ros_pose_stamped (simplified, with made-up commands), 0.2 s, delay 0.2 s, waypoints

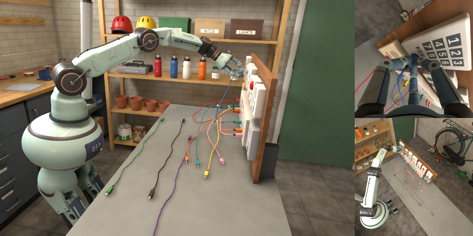R 681 478 244, 84 -1 -54, 26 -86 43, 4, tips 0 -13 146, 2 1 145, -13 6 146. Base. Camera 621 -855 477, -19 91 -36, 98 22 3
pose: {position: {x: 0.6807, y: 0.4781, z: 0.2443}, orientation: {x: 0.848, y: 0.226, z: 0.460, w: 0.131}}
gripper: {position: 0.0036}
thumb: {thumb_x: 0.0000, thumb_y: -0.0127, thumb_z: 0.1457}
index: {index_x: 0.0024, index_y: 0.0009, index_z: 0.1445}
middle: {middle_x: -0.0126, middle_y: 0.0062, middle_z: 0.1456}
base: {forward: 0.0000, left: 0.0000, turn_left: 0.000}

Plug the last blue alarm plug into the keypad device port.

pose: {position: {x: 0.6728, y: 0.4760, z: 0.2363}, orientation: {x: 0.800, y: 0.212, z: 0.541, w: 0.152}}
gripper: {position: 0.0130}
thumb: {thumb_x: 0.0000, thumb_y: -0.0170, thumb_z: 0.1459}
index: {index_x: 0.0074, index_y: 0.0032, index_z: 0.1451}
middle: {middle_x: -0.0169, middle_y: 0.0077, middle_z: 0.1459}
base: {forward: 0.0001, left: 0.0002, turn_left: 0.000}
